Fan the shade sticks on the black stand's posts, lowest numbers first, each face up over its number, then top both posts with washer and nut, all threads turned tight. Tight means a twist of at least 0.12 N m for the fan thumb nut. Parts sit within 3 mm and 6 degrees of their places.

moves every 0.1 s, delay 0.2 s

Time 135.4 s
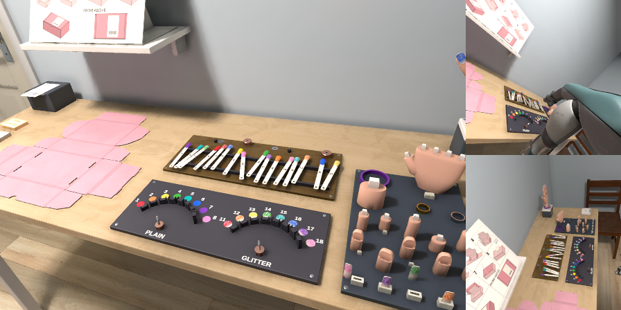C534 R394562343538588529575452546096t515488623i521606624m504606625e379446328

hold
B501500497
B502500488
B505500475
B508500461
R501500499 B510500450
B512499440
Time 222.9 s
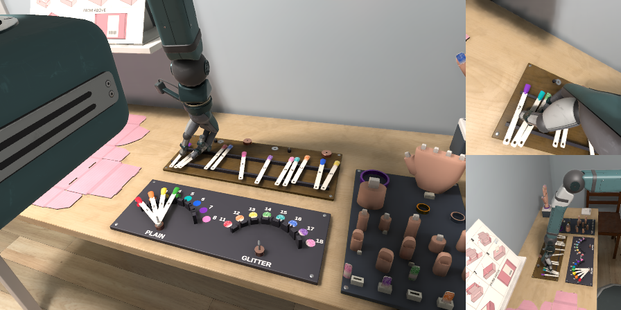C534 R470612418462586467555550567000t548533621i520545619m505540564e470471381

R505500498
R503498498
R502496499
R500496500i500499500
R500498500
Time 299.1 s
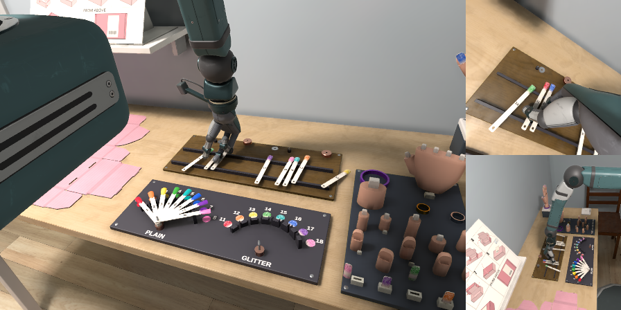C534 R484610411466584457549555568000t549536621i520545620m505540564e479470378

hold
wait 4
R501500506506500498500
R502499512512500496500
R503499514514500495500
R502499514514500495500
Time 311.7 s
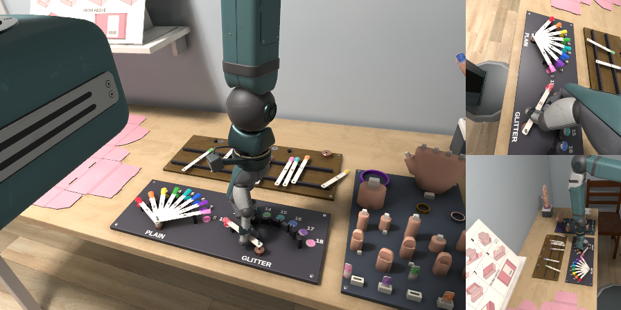C534 R504612351527578444458562566000t545545619i520544619m505539563e505465363

hold
Rt501500499
Rt506500498
Rt505500499
hold
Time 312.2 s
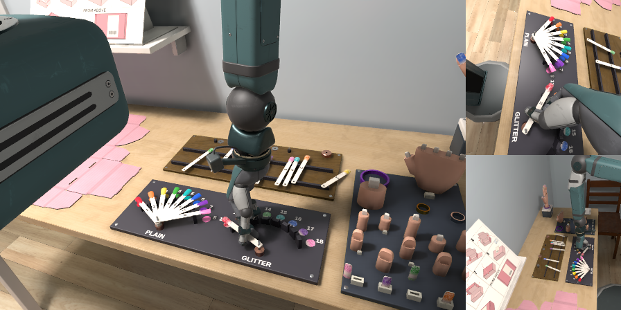C534 R504612351527578444458562566000t547546619i520544619m505539563e505465363

hold
R501501501
R501501502
hold
hold
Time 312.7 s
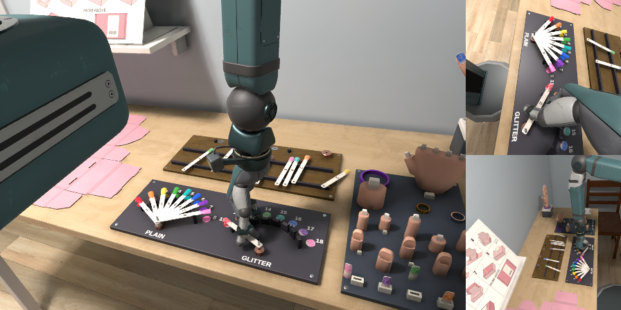C534 R504612351527578444458562566000t550545618i520544619m505539563e505465363

hold
R501489502
R502479504500502500500
R508476511500508499500
R513482517501515498500m500500499
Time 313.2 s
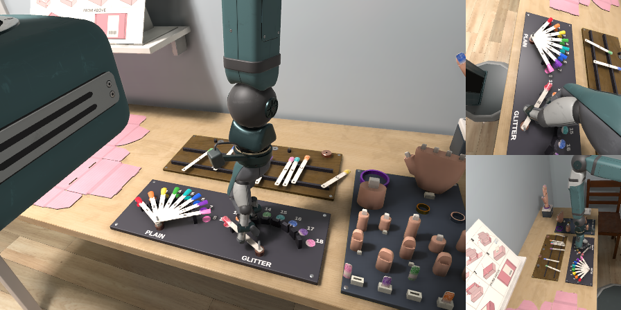C534 R505608352526578444458562567000t550545618i520544619m505540564e504461362

R517490522501518498500
R517497522501518498500
R517499522501518498500
R517500521501518498500
R518500521502518498500
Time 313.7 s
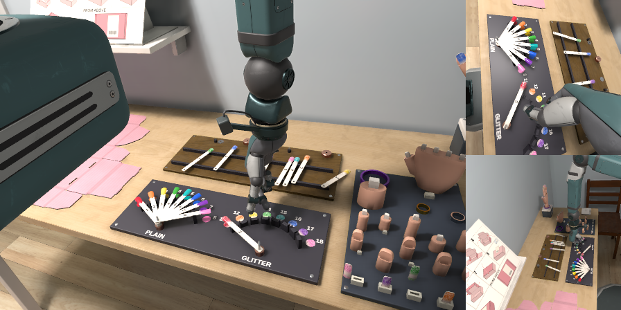C534 R512603362511579439482562577000t550545618i520544619m505540563e505457361

R518500521502518498500
R517500521502518498500
R517500521502518498500
R518500521502518499500
R518500521502518499500
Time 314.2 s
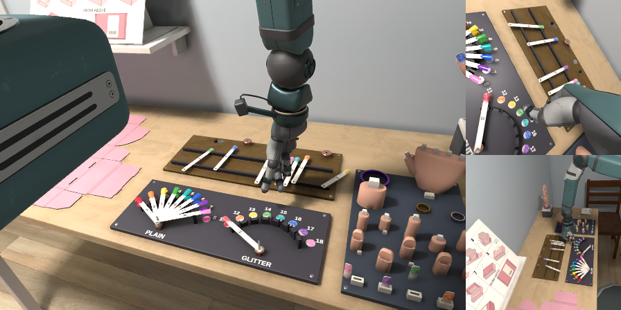C534 R520603373494580441510560580000t550545618i520544619m505540563e506459360

R517500521502518499500
R517499520502518499500
R517500521503518498500
R517502520503518499500
R516508519503516499500
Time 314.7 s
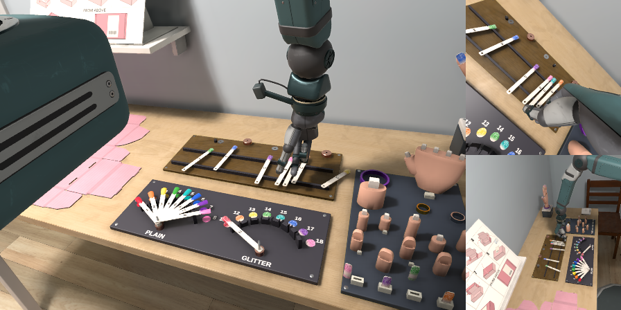C534 R529602385477583449536556574000t550545618i520544619m505540563e508463360

R514513517502514499500
R508517510502509499500
R504517504
R501511500500501500500
R500504500500500500500
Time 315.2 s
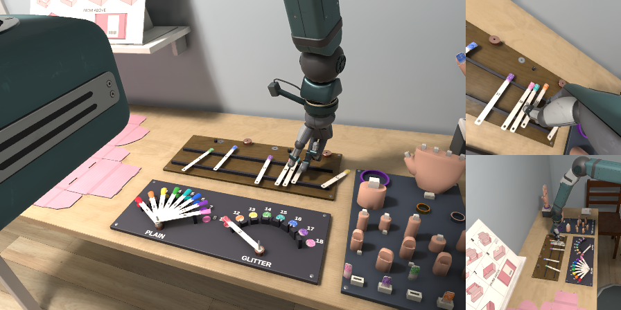C534 R534609392468584457551554567000t550545618i520544619m505540563e509472361

hold
hold
Rt498494502i500501500
Rt499488503
hold
hold
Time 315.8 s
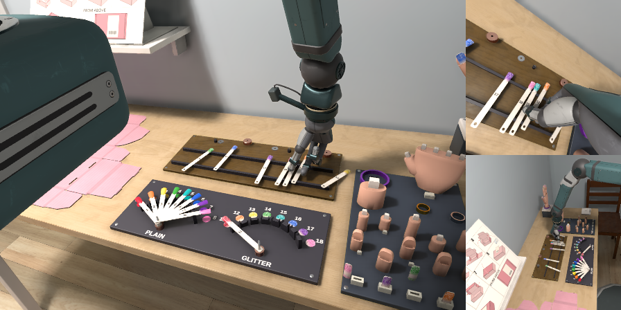C534 R534610392468584457551554567000t549538620i520545619m505540563e509474361

hold
hold
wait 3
R498500506504500496500
R496499512509500492500
R495499516512500490500
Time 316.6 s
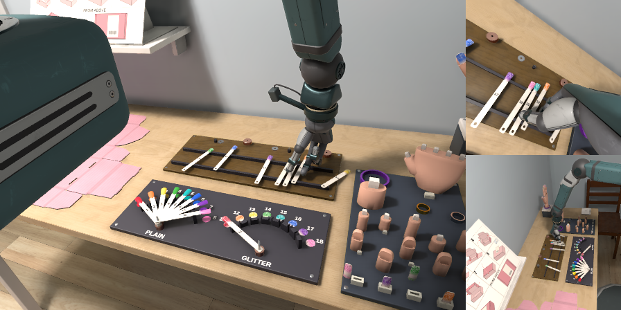C534 R534610393469586459552551568000t549534621i520545619m505540563e509473361

R495499516512500490500
R496500515511500491500
R496500513510499493500
R497503508506500496500
R499505503
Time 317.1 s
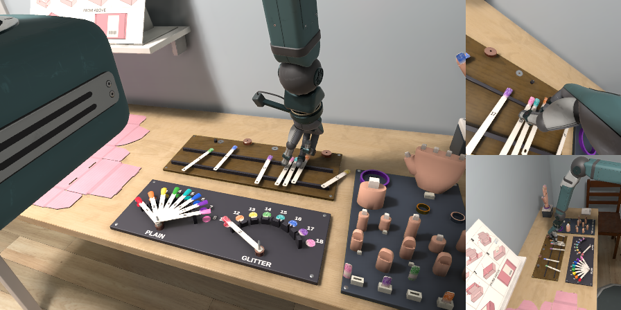C534 R532610402485596478559527577000t549534621i520545619m505540563e506470363

R501505499
R503502498
R503501498i501502501
R504500498i502503503
R504500498500500500500i502504503
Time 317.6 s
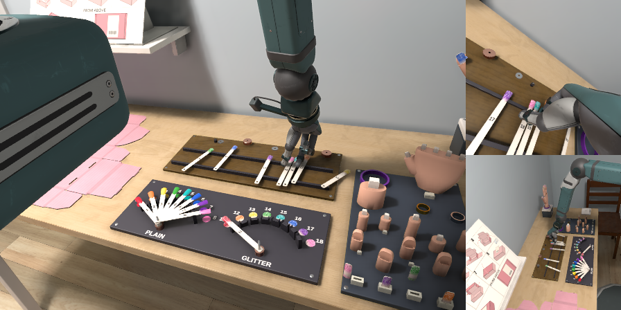C534 R533612401485597478559526576000t549534621i520544619m505540563e506471364

R504500498i502505504
R502499498i500507503
R501497498499499500500i499508503
R501497494495499503500
R503499488491500507500i498503500
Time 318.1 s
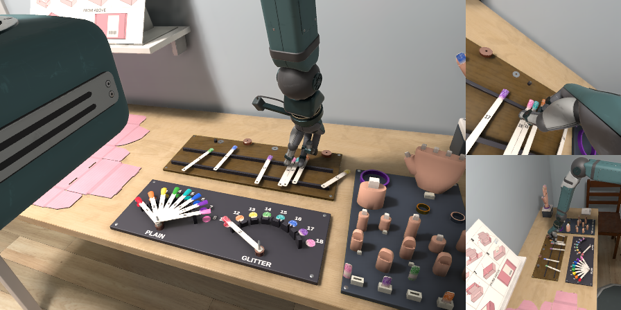C534 R534611400485596477559527576000t549534621i521549622m505540563e507471363

R504500485489500509500i499498498
R504501484488500510500i500493495
R504500485489500509500i501494497
R503500487491500508500i501497500
R502499493494500505500
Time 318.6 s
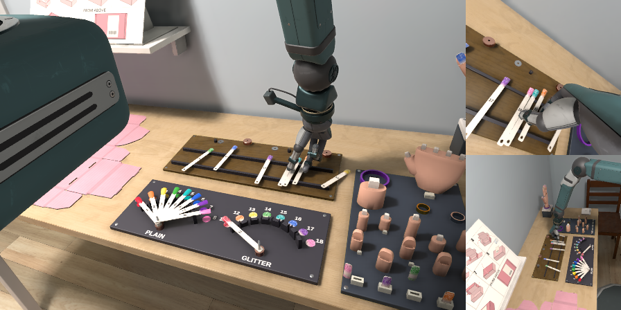C534 R535610393472588461553548570000t549534621i520545618m505540563e509472361

R501500497
hold
hold
Rt498511498
Rt498513497
Rt498512497
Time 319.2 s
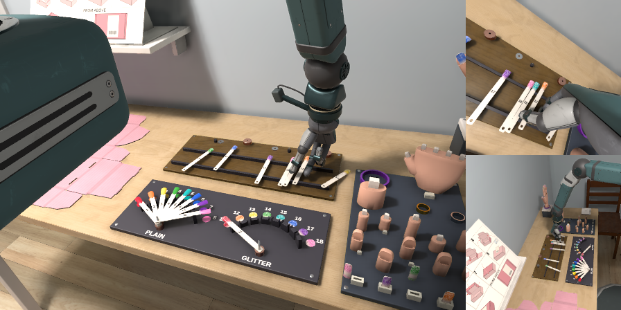C534 R536610391468584457551554567000t549534621i521545620m505540563e510474360

hold
hold
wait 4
R497500500500499500500
R495500501
R496500501500499500500
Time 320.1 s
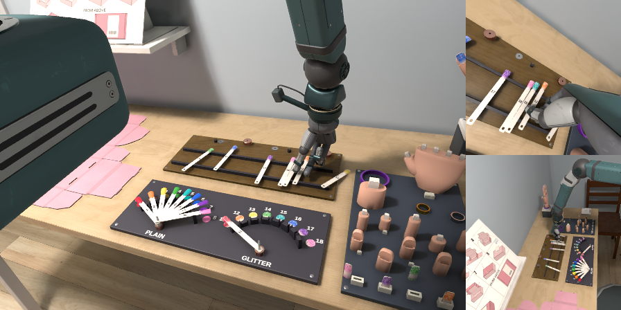C534 R536610391468584457551554567000t547547618i521545620m505540563e510474360

hold
hold
Rt499500500
hold
hold
hold
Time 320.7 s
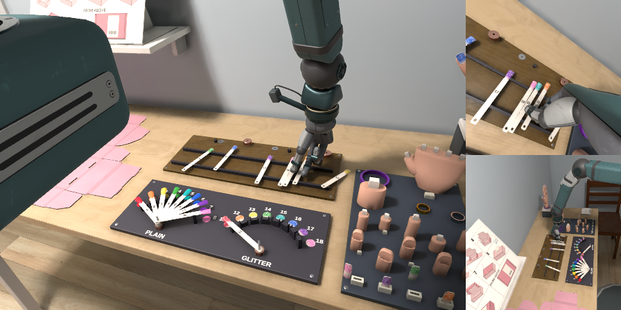C534 R534610391469584456550554568000t547547618i521545620m505540563e510473360

Rt501500500
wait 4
R502501499499500501500
R503502498498500502500
R503504498
R501505499
R501504499
R502502499t500499500
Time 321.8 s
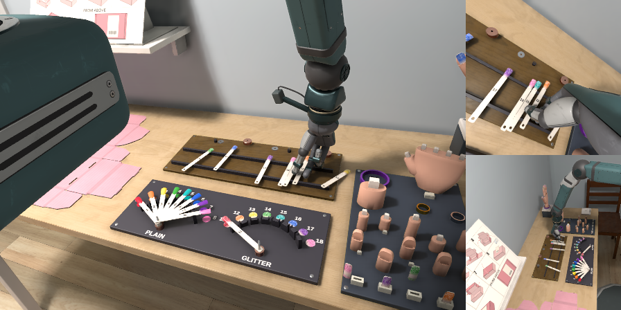C534 R535612390467583455549556567000t547547618i521545620m505540563e510476360

R502502498t500499500
R502502498t500499500
R501503498
R500504499t501500500
R499504500
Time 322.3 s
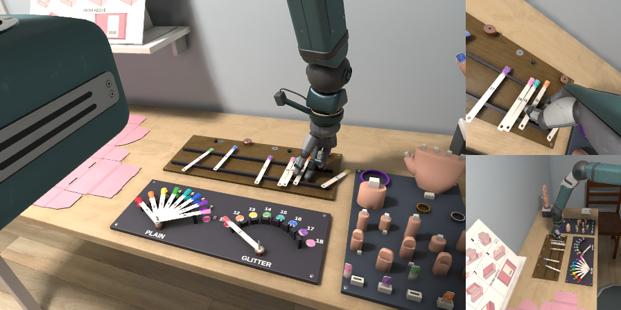C534 R536612390468583455549556567000t549545618i521545620m505540563e511477360

R499504500
R500504499t500501500
hold
Rt500501499
Rt500501499
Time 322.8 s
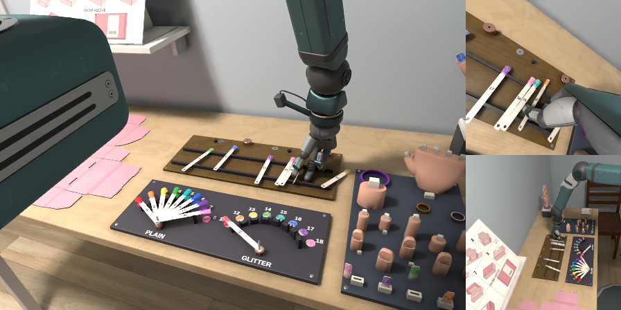C534 R536613390467583455549556567000t552544618i521545620m505540563e511478360

hold
hold
Rt497501500
Rt497502500
Rt497502500
Rt497502500
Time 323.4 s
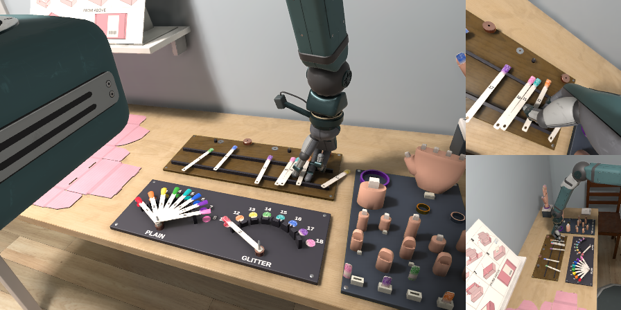C534 R536614390467583455549556567000t550546617i521545620m505540563e511478360

Rt497501500
Rt497501501
Rt497501500
Rt497500501
Rt497499501i500501500
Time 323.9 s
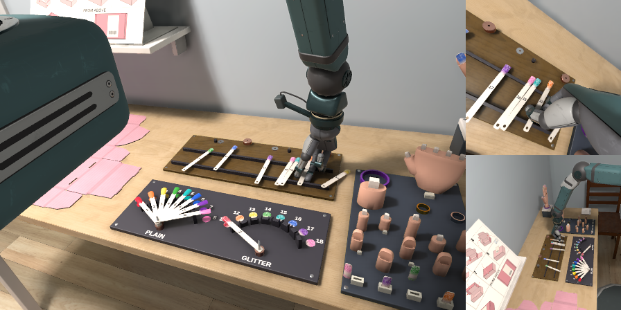C534 R536614390468583455549556567000t545548617i521545620m505540563e511478360

hold
hold
R500498500t498500500
R500496500t498502500
R500495500t498503499
R500494500
